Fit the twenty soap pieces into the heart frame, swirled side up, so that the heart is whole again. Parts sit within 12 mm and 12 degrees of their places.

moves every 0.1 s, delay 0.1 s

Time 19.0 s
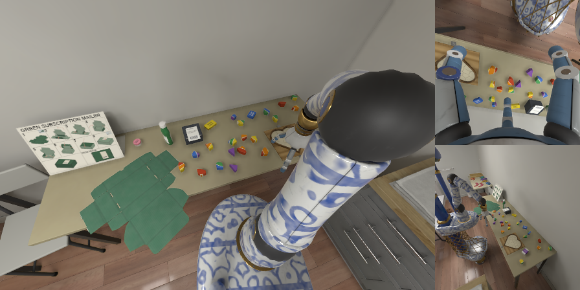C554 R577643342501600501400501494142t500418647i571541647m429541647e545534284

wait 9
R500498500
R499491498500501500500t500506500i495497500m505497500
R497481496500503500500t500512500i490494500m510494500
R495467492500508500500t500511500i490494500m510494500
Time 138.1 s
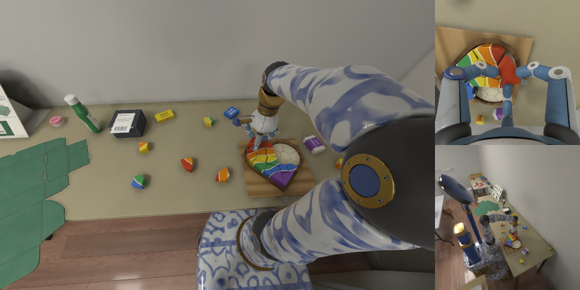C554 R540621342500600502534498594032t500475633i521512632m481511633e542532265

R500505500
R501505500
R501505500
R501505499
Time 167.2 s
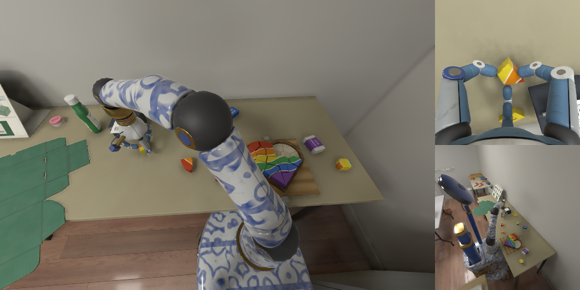C554 R432630344499600503432497573037t500473633i522513633m477513632e497551298

Rt500505500i496497500m504498500
Ri495497500m504498500
Rt500500499i498499499m502499499
Rt500502498i495497497m505497497
hold
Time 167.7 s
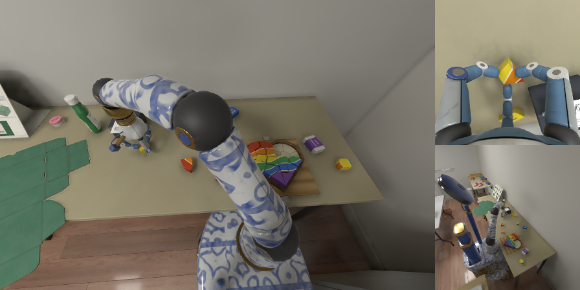C554 R432630344499600503432497573031t500476633i520511633m480512633e497551298

Ri495498497
R500498500t500503498i494497496m506497497
R500490500t500504498m506496496
R502480500t500505497i494496496m507496496
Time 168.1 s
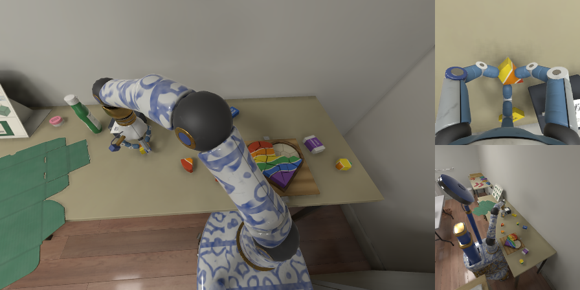C554 R432629344499600503432497573030t500476633i519511632m480512633e497550298

R514471499i494496496m508495495
R529467499500501500500
R546476498500503500500
R557491497499504500500t500507496i492494495m509495494
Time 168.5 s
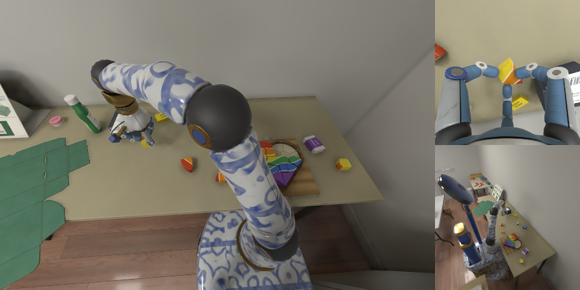C554 R444617344498600503434496575030t500476633i518511632m480511632e508543293

R563497497499504500500t500508496m510494494
R564499497500504500500t500508495i491493494m511494493
R564500497500505499500t500509495
R564500497499505499500
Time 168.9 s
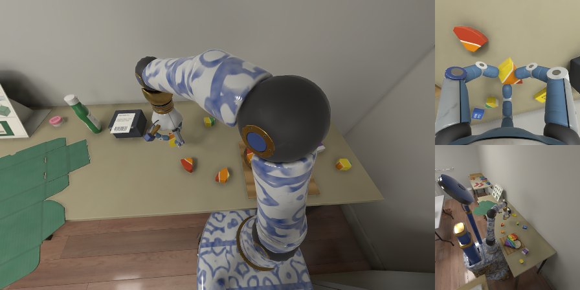C554 R472617342498600504439496579030t500476633i518511632m480511632e525535282

R563499497499505499500
R564499497499505499500
R565500497499505499500
R564500498500505499500
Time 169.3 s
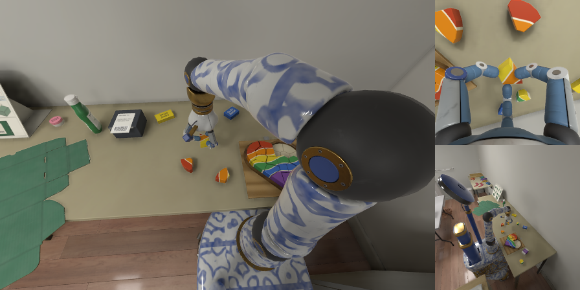C554 R499617340498600503445497583030t500476633i518511632m480511632e537532270

R564500498500505499500
R564500497499504498500
R565500497499504498500
R565500497500505499500
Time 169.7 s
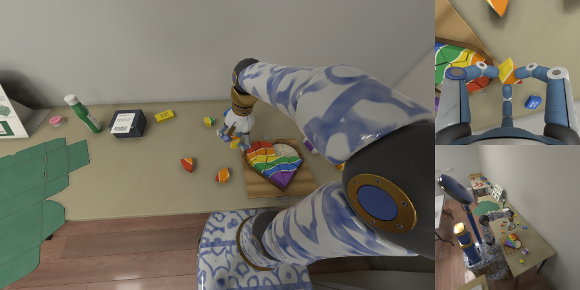C554 R531617338498600502451497587030t500476633i518511632m480511632e543533262

R564500497500505499500
R560501497500504499500i491492494m511493493
R554502498500503498500e505501500
R544504499500502498500
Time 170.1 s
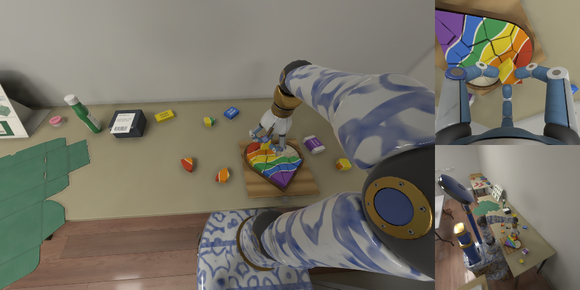C554 R553617337498600503456497590030t500476633i518511632m480511632e545533259

R530506499
R518507499500501499500
R508505500t500508495i493494496m510495494
Rt500506496i495495497m508496495
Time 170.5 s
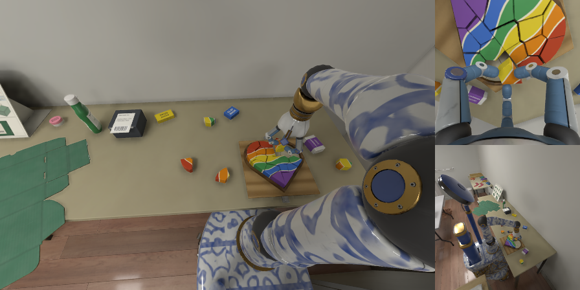C554 R562620337499600503457497590030t500476633i519510632m480511632e545533261

hold
Rm507495495
hold
R500501499499496499500
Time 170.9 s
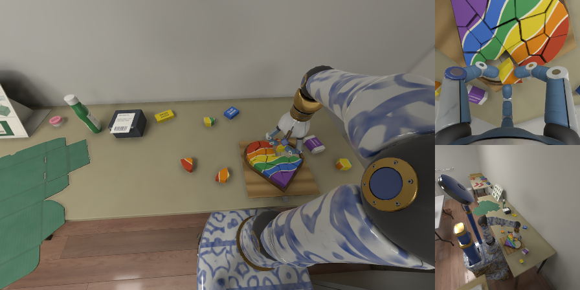C554 R562620337499600503457497590030t500476633i519509633m480511632e545533261

R500503497498493499500
R499504496498492500500
R499504497499494500500
R500505499
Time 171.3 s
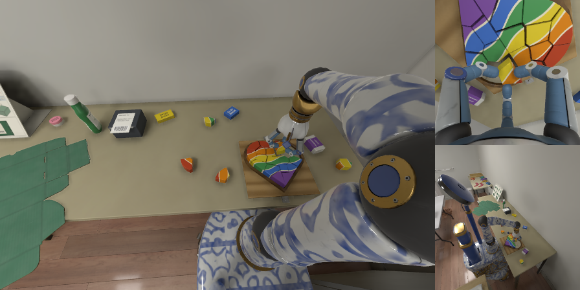C554 R562622335500600500448500585030t500476632i520509633m480511632e545533261

R500505500
R499505500
R499505499
R499505499
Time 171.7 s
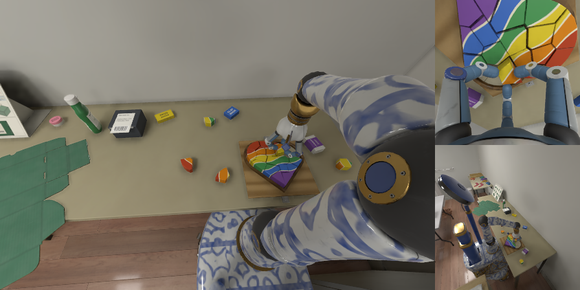C554 R562624335500600500447500585030t500476632i520509633m480511632e545533262

R499505499
R499505499
R499505500
R500505500
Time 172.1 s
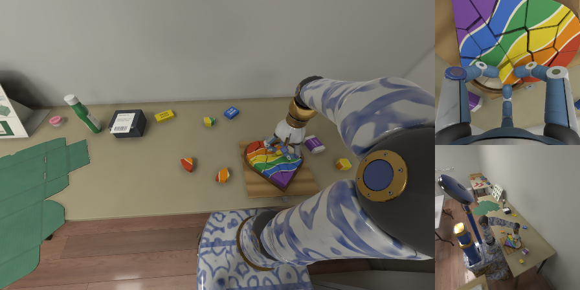C554 R561627335500600500447500585030t500476632i520509633m480511632e545533263

Ri494496496m506495496
R500502500t500503498i497498498m503497498
Rt500499500i501500500m501500500
Rm499501500
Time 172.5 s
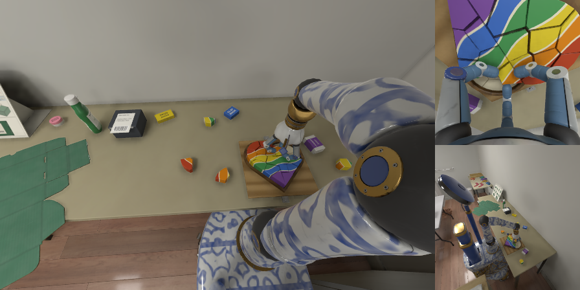C554 R561628335500600500447500585030t500475632i520509633m480511632e544533263

Rt500498500i502501500m498501500
Rt500497500i505504500m496502500
Ri504504500
Rt500499500m498502501
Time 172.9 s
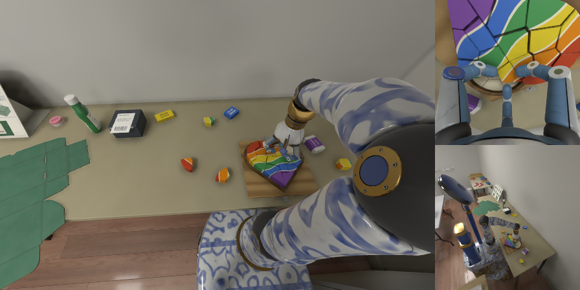C554 R561628335500600500447500585038t500472632i523512633m477512632e544533263

hold
Ri500501500
R501494500t500496500i503503500m496503500
R501486500
R512482497500497500500i503502500
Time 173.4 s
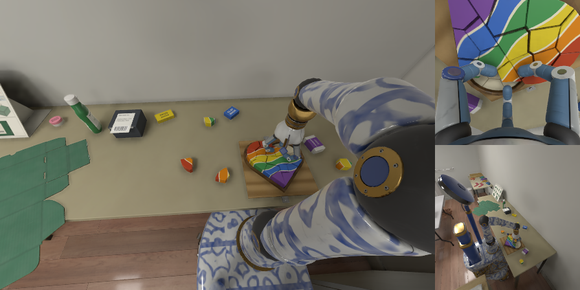C554 R561626335500600500447500585043t500470632i525515633m475515633e545533262

R530482494500492500500
R545487491500489500500
R554494489500487500500
R559498488500486499500
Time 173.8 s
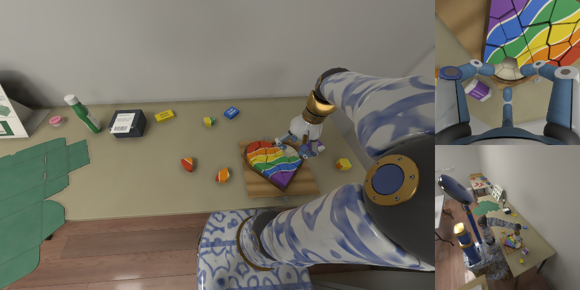C554 R576619332499600500437499578048t500468632i527516633m472516633e546533262

R560500488500486499500
R560502488500486498500
R557505489500486498500
R550506490500488499500
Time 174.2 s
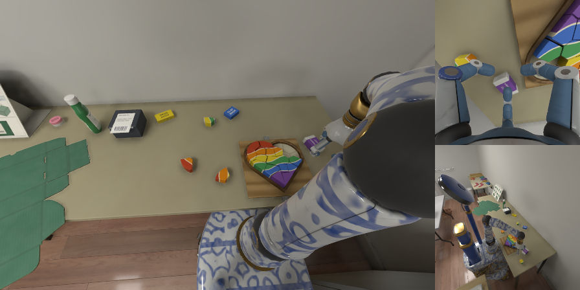C554 R602620326499600501422499562048t500468632i528516633m472516633e545533277

R543507491500491499500e505508541
R532507493500494498500e506508530
R522506496
R512503498
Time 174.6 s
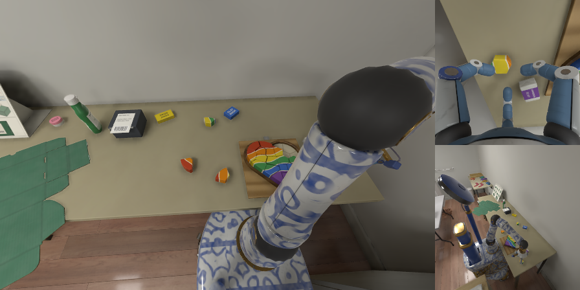C554 R618623322500600500415500552048t500468632i528516633m472516633e548537291

hold
hold
R500501500500500500500
R499505500
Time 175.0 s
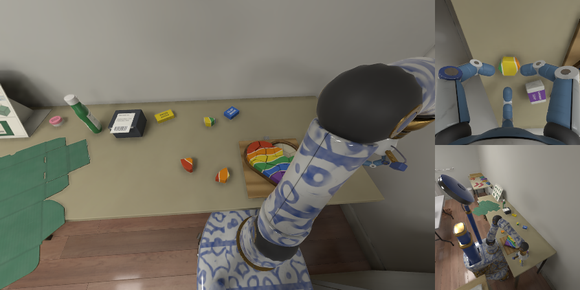C554 R620623322501600500415500553048t500468632i528516633m472516633e549537292

R497510501
R497514501
R498515501
R499512500
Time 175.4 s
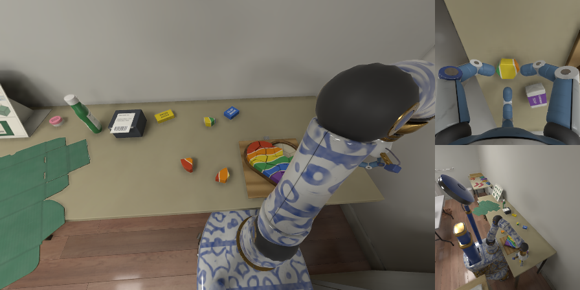C554 R619628323500600500415500552048t500468632i528516633m472516633e549538294

R499508499t500502500i498499500m502498500
R500505500t500504500i496498500m504497500
Ri496497500
Ri496497500m504498500
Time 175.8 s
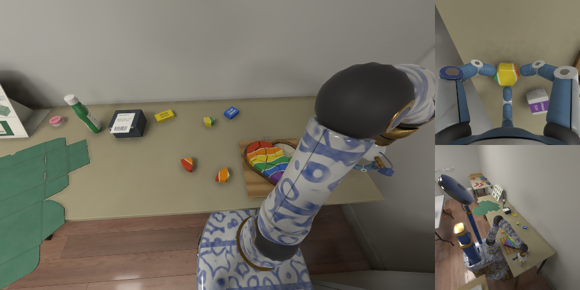C554 R619631323500600500415500552042t500471633i525515633m475514633e549538295

Rt500506500i496497500m504498500
Ri495498500m504498500
Rt500499500i499500500m501500500
Rt500502498i495497497m505497497
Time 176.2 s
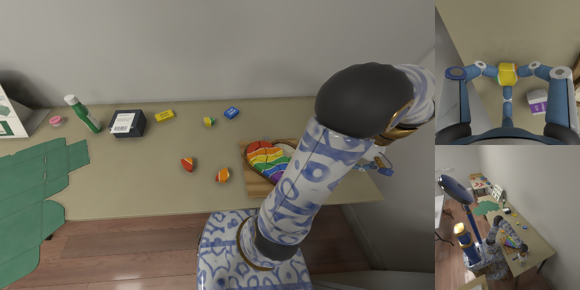C554 R619631323500600500415500552036t500474633i522513633m478513633e549538294

hold
R500499500t500503498i494497497m505497497
R500490500t500503499m505497498
R497479501500503500500t500504498i494497497m506497497
R486470503500514500500t500505498i494496497m507496497
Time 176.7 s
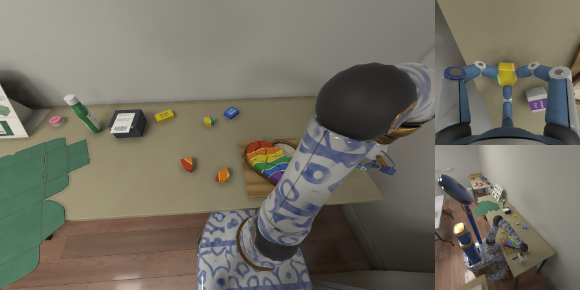C554 R618627323500600500416500554034t500474632i521512632m478512632e548537292

R473468507500528501500i493496496
R461478509500539501500t500506497i492496496m508495496
R454492510500546500500i491495495m509495495
R451499510500549501500
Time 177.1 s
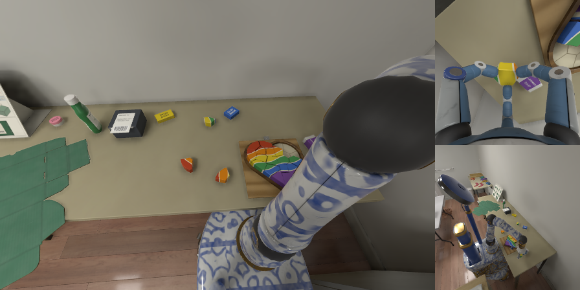C554 R603618326501600500456500590034t500474633i521512633m478512632e545533274

R450501511500550501500t500508496i490494494m510494494
R450502512499549501500
R451502511500547501500t500509495i488494493m512493493
R457502509500541501500
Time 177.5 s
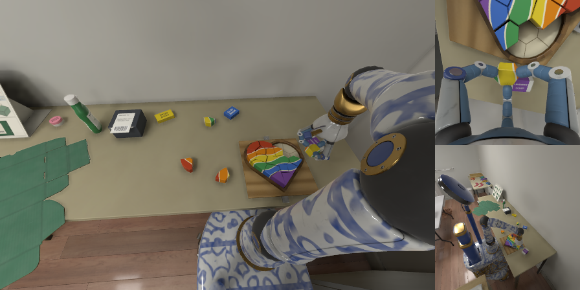C554 R582618332501600500528500596034t500474633i521512632m478512632e547533262

R464503508500534501500
R473506507500521501500
R482507504500510501500
R491505501
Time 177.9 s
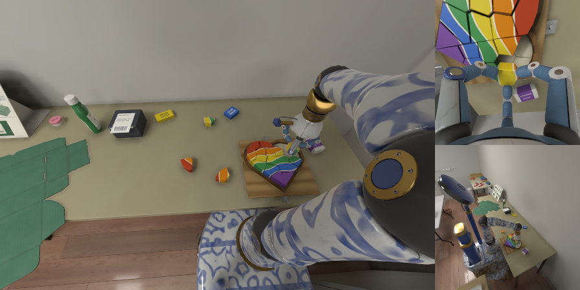C554 R569621334501600500559500581034t500474632i521512632m478512632e546533262

hold
hold
hold
R501500501
R502502502
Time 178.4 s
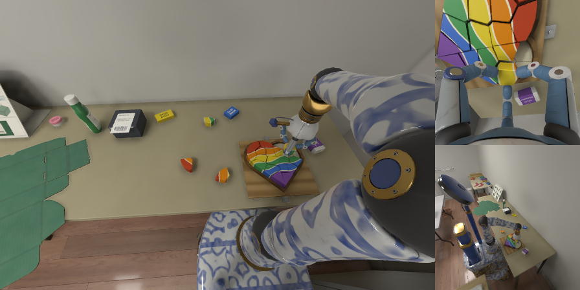C554 R569621335500600500560500580034t500474632i521512632m478512632e546533262

R503504502501499500500
R502505501
R500505500
R499505499
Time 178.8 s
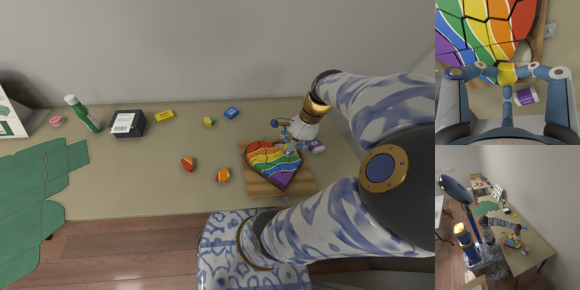C554 R570623335500600501559500581034t500474632i521512632m478512632e546533263

R499505498
R499504498
R498504498
R498504498
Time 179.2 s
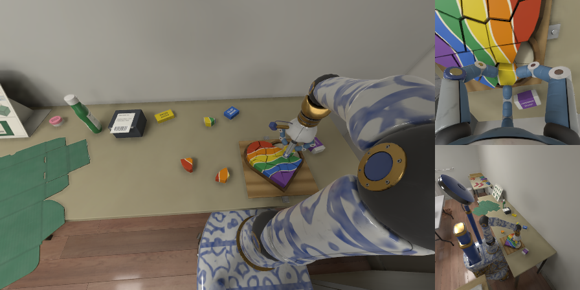C554 R569625334500600501559499581034t500474632i521512632m478512632e546533263

R499505498
R500505499
R500504500
Rt500508496i491494495m510494495
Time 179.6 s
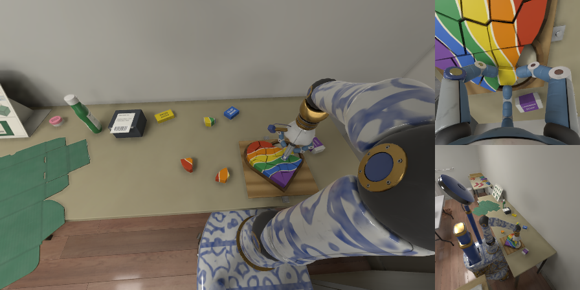C554 R569627334500600501559500581034t500474632i521512632m478512632e545533264

R500501500t500503498i496498498m504497498
R500501500t500499500i501500500m499500500
Ri501501500m499501500
Rt500498500i502501500m498501500
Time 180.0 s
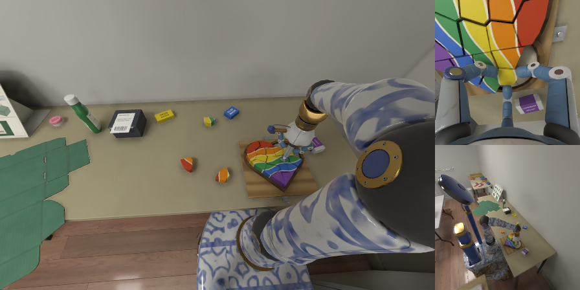C554 R569628334500600501559500581035t500474632i522512633m478512633e545533264

Rt500497500i504503500m497502500
Rm497502500
hold
hold
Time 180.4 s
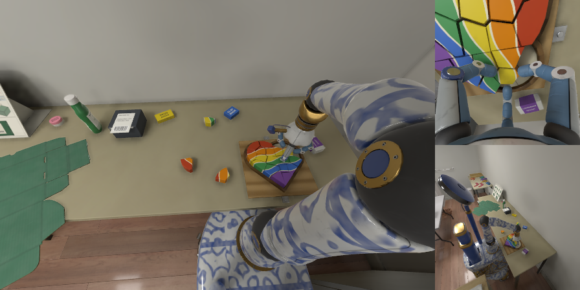C554 R569628334500600501559499581042t500471632i525514633m475514633e545533264

R500490500t500499500i501501500m499501500
R496480500t500497500i502501500m498501500
R479477498m498501500
R460480496499500500500
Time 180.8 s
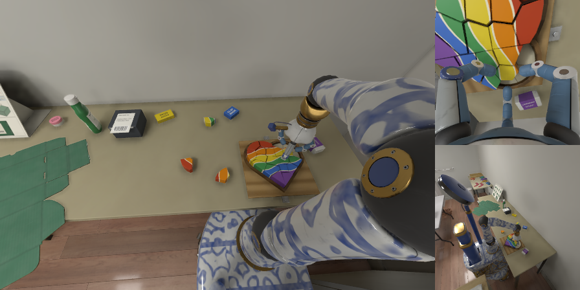C554 R567622334500600501559499581046t500469632i527516633m474515633e546533259

R447488494
R439496493
R435500492
R435501492
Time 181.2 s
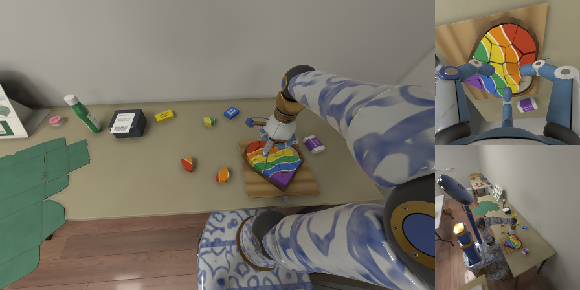C554 R543618332501600501559499581048t500468632i527516633m473516633e547534254

R435501492
R435500492
R434500492
R434502492
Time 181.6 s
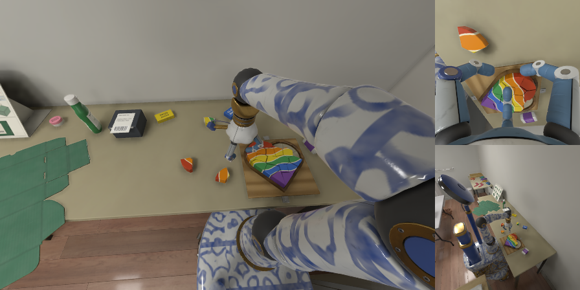C554 R515618328502600501559498581048t500468632i527516633m473516633e544533258

R436505492
R439507493
R447509494
R457510495
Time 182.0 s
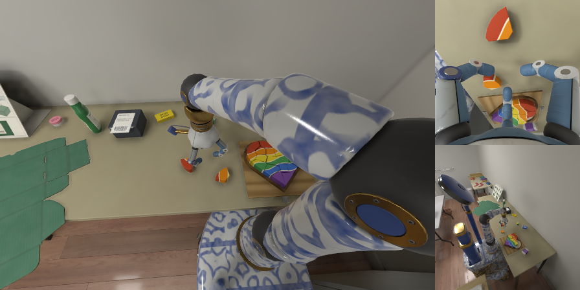C554 R488620326501600501559498581048t500468632i527516633m473516633e536532268

R469509496
R480507498
R490504499
hold
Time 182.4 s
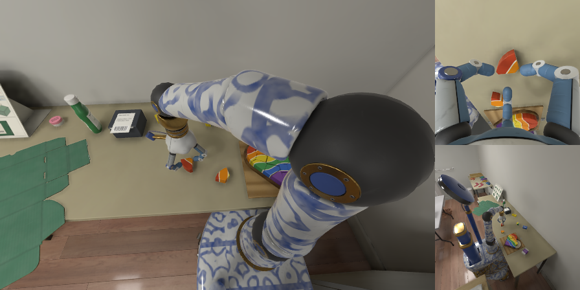C554 R476623324500600501559499581048t500468632i527516633m473516633e531533273

hold
hold
R501505501500501500500
R502510502
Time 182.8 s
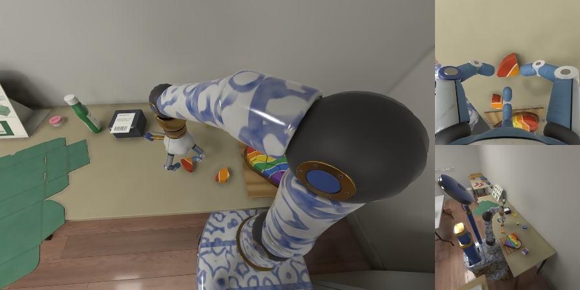C554 R476623324500600501559499581048t500468632i527516633m473516633e531533273

R503513503500501500500
R502513502501501500500
R501511500
R500508500t500502500i497499500m503498500
